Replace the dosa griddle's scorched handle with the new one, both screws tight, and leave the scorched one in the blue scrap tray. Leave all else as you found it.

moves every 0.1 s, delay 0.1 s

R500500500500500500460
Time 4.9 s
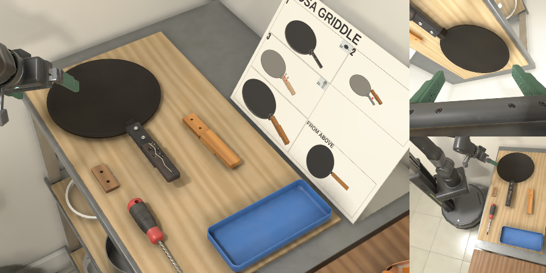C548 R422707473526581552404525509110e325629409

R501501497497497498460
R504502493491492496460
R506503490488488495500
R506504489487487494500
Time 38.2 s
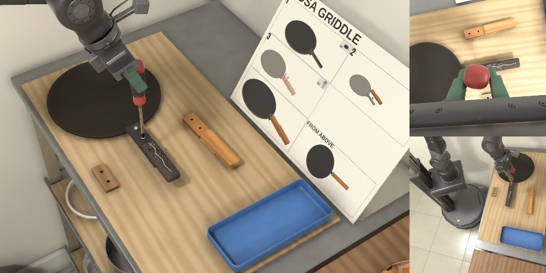C548 R466698470534592522552501415033e366606433

R498502501499480500500
R498502500499480501500
R498502500499480501500
R498502500499479501500
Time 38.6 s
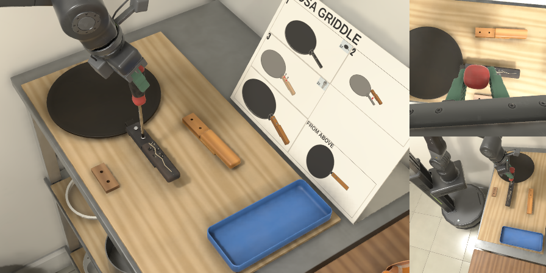C548 R466698471528592529572500431033e367607433

R498502500499479500500
R498502500499480500500
R498502500499480500500
R498502500499480500500
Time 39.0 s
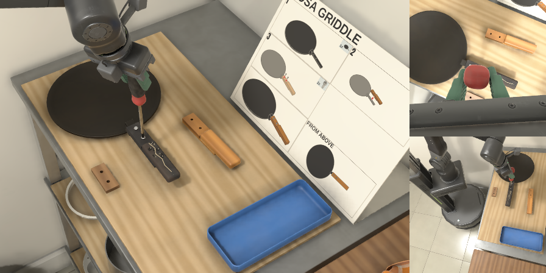C548 R466698471518592536589500455033e371608433

R498502500499480500500
R498502499499480500500
R498502499499480500500
R498502500499480500500
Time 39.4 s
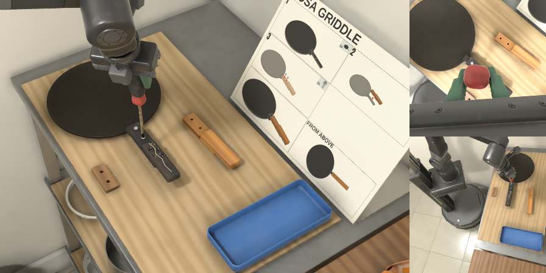C548 R466698471507591540598500482033e376609433

R498502500499480500500
R498502500499479500500
R498502499499481500500
R498502499499488500500
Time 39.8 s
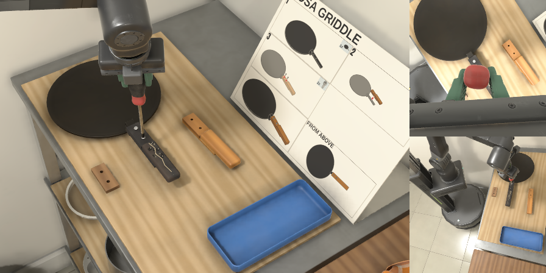C548 R466698471495591540599500512033e382611434

hold
hold
hold
R499496500
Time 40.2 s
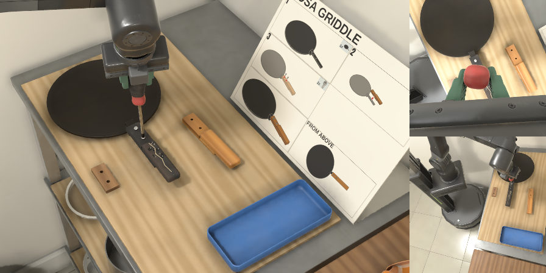C548 R466698470491591540598500522033e384612435

R498491500499502500500
R498489501499508500500
R497491502500514500500
R497495503500518500500
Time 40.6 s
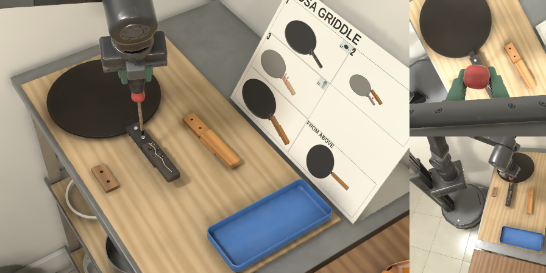C548 R466695471494592539599500514033e382611434

R497497502500519500500
R498498502500519500500
R498498502500519500500
R498499502500518500500
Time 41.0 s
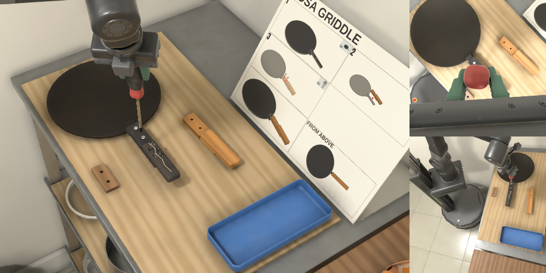C548 R465694472505592539599500486033e376609433

R497499502500518500500
R497499502500519500500
R498499502500519499500
R498499501500519499500
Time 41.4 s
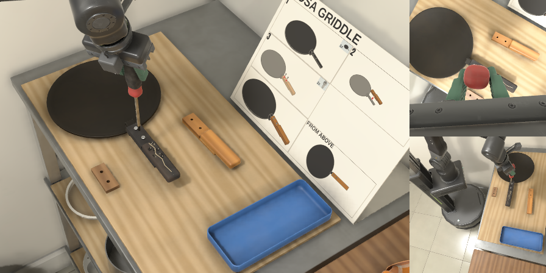C548 R464694473516592536592501460033e371607433

R497499501500518500500
R497498502500518500500
R498499502500519500500
R498499501500519500500
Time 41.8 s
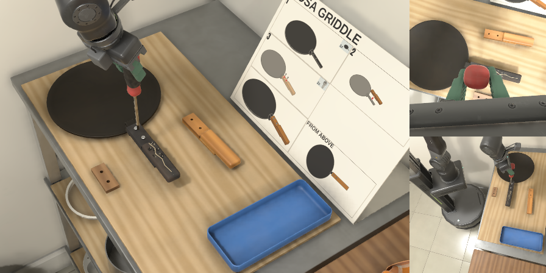C548 R464694473526592530575500434033e365606432

R497499501500519500500
R497499501500518500500
R497499501500518500500
R497499501500519500500
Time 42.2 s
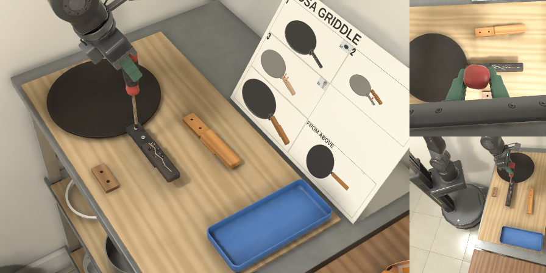C548 R463694474532592523557500418033e363606432

R497499501500519500500
R497500500500519500500
R497499500500519500500
R496499500500519500500
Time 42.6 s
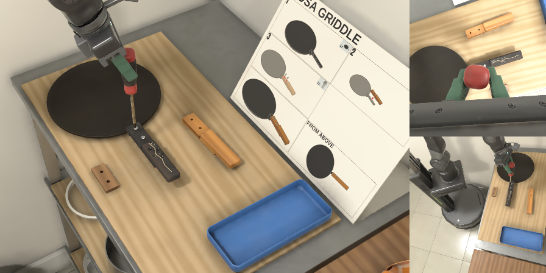C548 R462694474538592511528500404033e361606433

R496499501500518500500
R496500501500518500500
R496500500500519500500
R496499500500519500500
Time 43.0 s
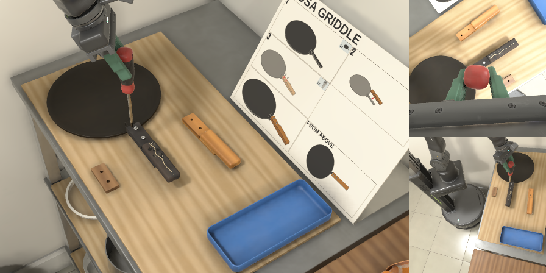C548 R461694474539592502505500400033e362606435

R496499500500519500500
R496499501500519499500
R496499500500519499500
R496499500500518500500
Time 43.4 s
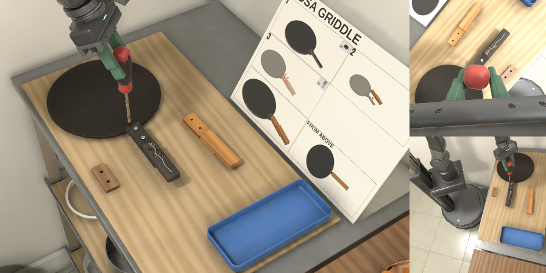C548 R460694474539592490476500403033e363606437

R496499500500518500500
R496499501500519500500
R495499501500519500500
R495500500500519500500
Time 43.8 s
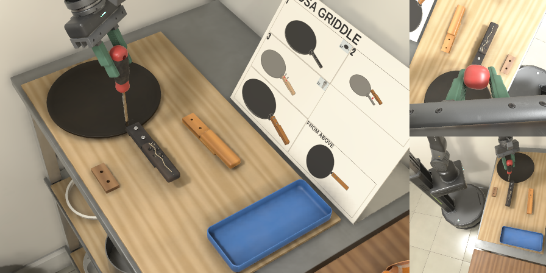C548 R458694475534592480451500413033e365607440

R495499500500518500500
R495499501500518500500
R495499501500519500500
R495499501500519500500
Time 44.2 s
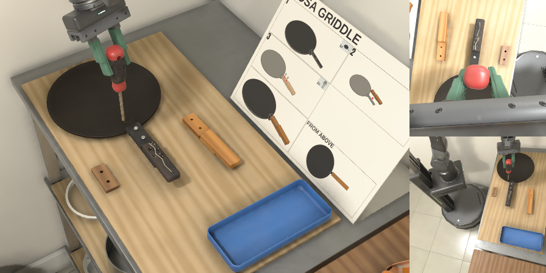C548 R456694475528592472429500430033e368608443

R495499501500517500500
R496500500500511500500
hold
hold
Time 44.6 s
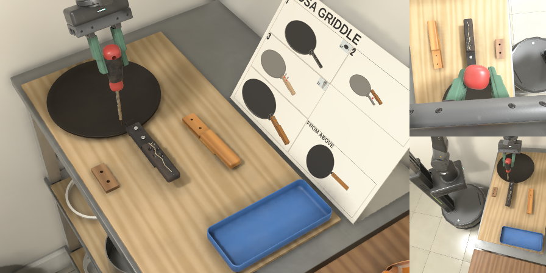C548 R455694475521592467416500446033e370610446

hold
R505500501
R512502502
R515505503
R514506502
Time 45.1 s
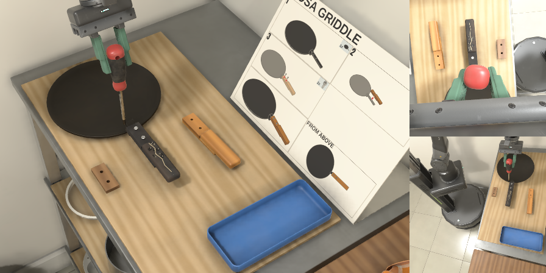C548 R458694476521592467416500446033e373610448

R509506501
R504506500
R500505500
R499504500500499499500
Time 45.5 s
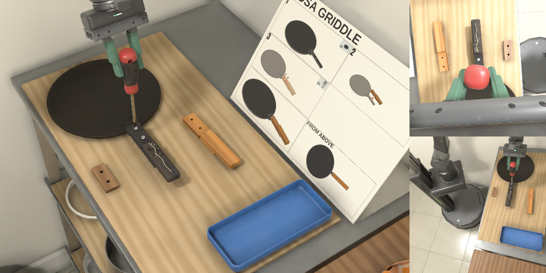C548 R462698477521592467416500446033e377612450

R499503500500492499500
R499503500501484500500
R500503500501481500500
R500502500501480500500
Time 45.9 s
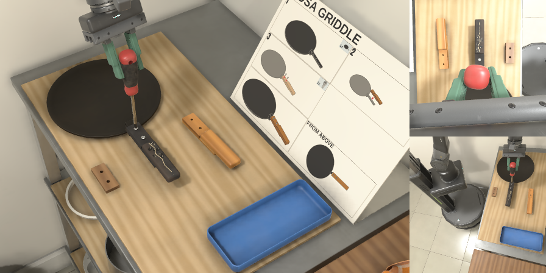C548 R462698477526591469423500436033e375611449

R500502500500480500500
R499502500500480500500
R500502500500480500500
R500502500501480500500
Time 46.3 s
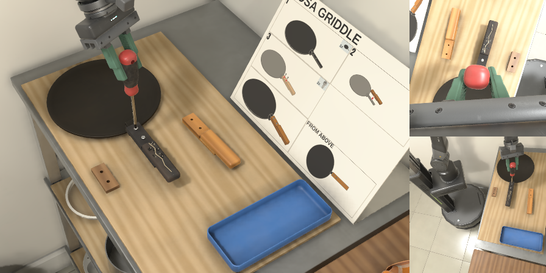C548 R462698477534591477444500417033e371609445

R500502500501480500500
R499502501500479500500
R499502501500480500500
R500502501500480500500
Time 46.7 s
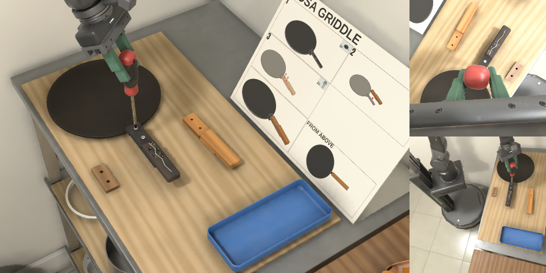C548 R462698477539591488471500404033e367608441

R500502500500480501500
R500502500500480501500
R499502501500480500500
R499502501500480500500
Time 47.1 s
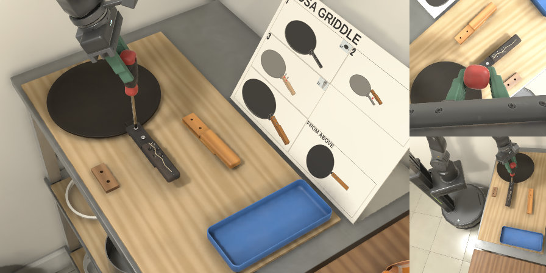C548 R462698477540592500500500400033e365607438

R499502500500480500500
R499502500500480500500
R499502500500480500500
R499502501500480500500
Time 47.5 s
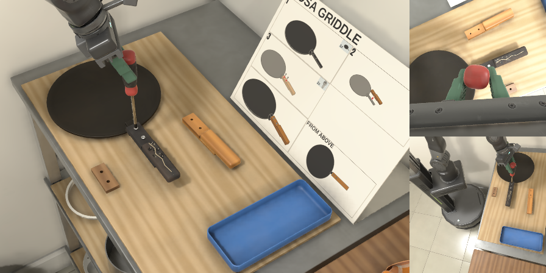C548 R462698477539591512529500404033e363606435

R499502501500480500500
R499502501500480500500
R499502501500480500500
R499502500500480500500
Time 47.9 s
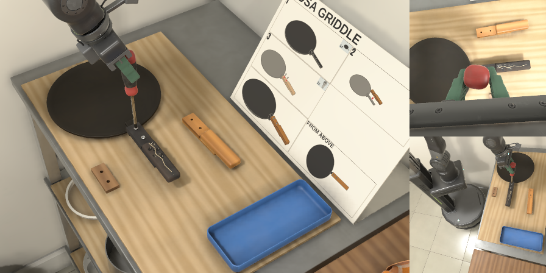C548 R462698477534591522555500417033e364606434

R499502500500480500500
R499502501500480500500
R498502501500480500500
R498502501500480500500
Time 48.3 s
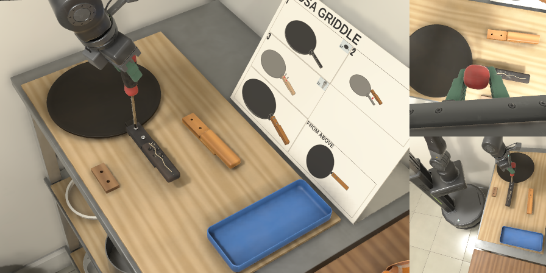C548 R462698477526591531577500436033e366606433

R498502500500480500500
R498502501500479500500
R498502501500479500500
R499502501500480500500
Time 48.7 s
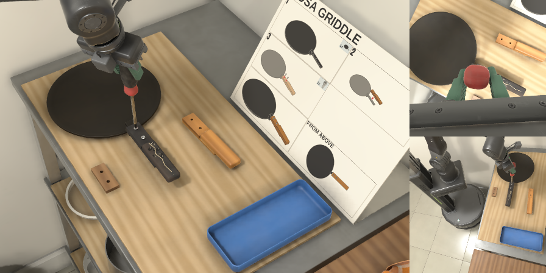C548 R462698477516591538592500461033e370607434

R498502500500480500500
R498502500500480500500
R498502500500480500500
R498502501499480500500
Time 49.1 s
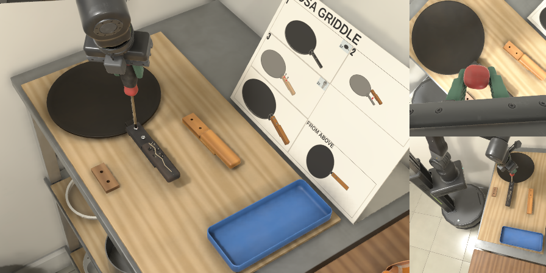C548 R461698477504591541599500490033e375609435

R498502500499480500500
R498502500500481500500
R498502500500488500500
hold
